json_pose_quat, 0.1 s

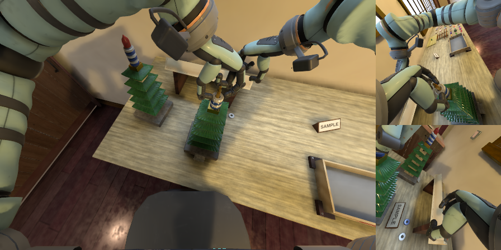R 502 -157 204, 0 0 -100, 71 70 0, 20, tips 14 17 91, 14 62 91, 5 37 62. L 384 -61 250, -23 2 -97, -24 97 7, 13, tips 14 -21 91, 15 -56 92, 6 -38 55. Base. Head 0 46. Camera 218 -1 452, 46 0 -89, 0 -100 0
{"right": {"position": [0.502, -0.157, 0.204], "rotation": [0.002, 0.387, 0.922, 0.002], "gripper": 0.020, "thumb": [0.014, 0.017, 0.091], "index": [0.014, 0.062, 0.091], "middle": [0.005, 0.037, 0.062]}, "left": {"position": [0.384, -0.061, 0.250], "rotation": [0.113, 0.124, -0.986, -0.023], "gripper": 0.013, "thumb": [0.014, -0.021, 0.091], "index": [0.015, -0.056, 0.092], "middle": [0.006, -0.038, 0.055]}, "base": [0.000, 0.000, 0.000], "head": [-0.001, 0.798]}

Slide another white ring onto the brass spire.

{"left": {"position": [0.383, -0.061, 0.257], "gripper": 0.019, "thumb": [0.014, -0.015, 0.091], "index": [0.014, -0.062, 0.092], "middle": [0.006, -0.037, 0.056]}}
